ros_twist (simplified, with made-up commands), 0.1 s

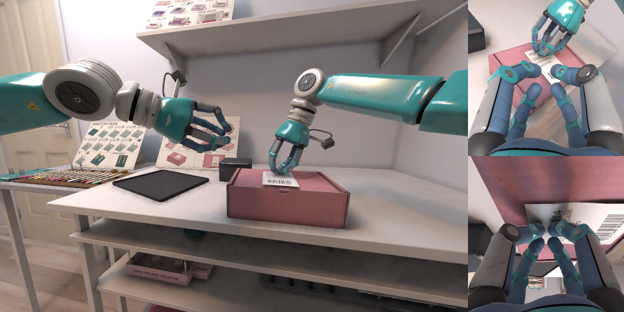R 590 -38 892, 1 35 -94, -68 68 25, 9, tips 0 -11 123, 12 0 123, 0 12 123, -12 0 123. L 491 89 983, 59 -75 -32, -13 -47 87, 19, tips 0 16 123, 17 0 124, 0 -16 123, -17 0 123. Base. Head 9 10. Camera 169 14 995, 97 15 -17, 15 -99 0

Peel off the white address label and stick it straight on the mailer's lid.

right_twist: {linear: {x: -0.045, y: -0.003, z: 0.067}, angular: {x: -0.19, y: 0.09, z: -0.52}}
right_gripper: {position: 0.023}
right_thumb: {thumb_x: 0.000, thumb_y: -0.020, thumb_z: -0.001}
right_index: {index_x: 0.019, index_y: 0.000, index_z: -0.005}
right_middle: {middle_x: 0.000, middle_y: 0.027, middle_z: -0.001}
right_ring: {ring_x: -0.027, ring_y: 0.000, ring_z: -0.001}
left_twist: {linear: {x: 0.000, y: 0.000, z: 0.000}, angular: {x: 0.00, y: 0.00, z: 0.00}}
left_gripper: {position: 0.019}
left_thumb: {thumb_x: 0.000, thumb_y: 0.000, thumb_z: 0.000}
left_index: {index_x: 0.000, index_y: 0.000, index_z: 0.000}
left_middle: {middle_x: 0.000, middle_y: 0.000, middle_z: 0.000}
left_ring: {ring_x: 0.000, ring_y: 0.000, ring_z: 0.000}
cmd_vel: {linear: {x: 0.000, y: 0.000}, angular: {z: 0.00}}
head: {pan: 0.00, tilt: 0.00}
